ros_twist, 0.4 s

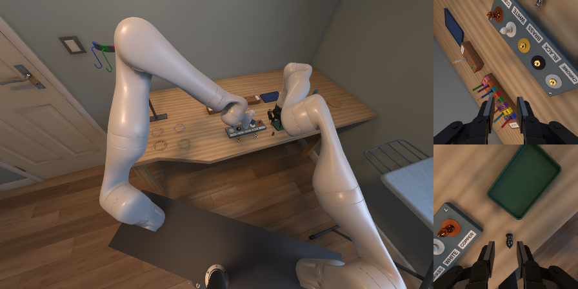R 706 -133 82, 5 -4 -100, -23 -97 2, 30. L 636 90 146, 71 3 -70, -69 24 -68, 30. Camera 14 21 717, 57 17 -81, 29 -96 0

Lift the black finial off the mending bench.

right_twist: {linear: {x: -0.001, y: -0.021, z: -0.060}, angular: {x: 0.09, y: 0.11, z: 0.13}}
right_gripper: {position: 0.030}
left_twist: {linear: {x: -0.006, y: -0.020, z: -0.004}, angular: {x: 0.00, y: 0.00, z: -0.02}}
left_gripper: {position: 0.030}
